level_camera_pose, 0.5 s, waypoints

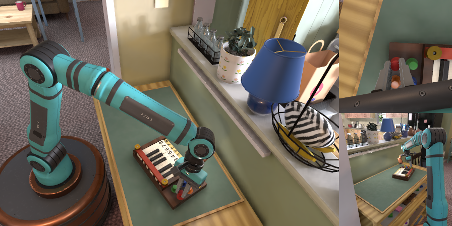R 86 798 431, -22 94 -26, -78 -1 63, 16. Camera 863, 4 68 73, 100 -5 0
R521699358478594474422499563016

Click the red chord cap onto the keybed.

R521702358478594474422499563000
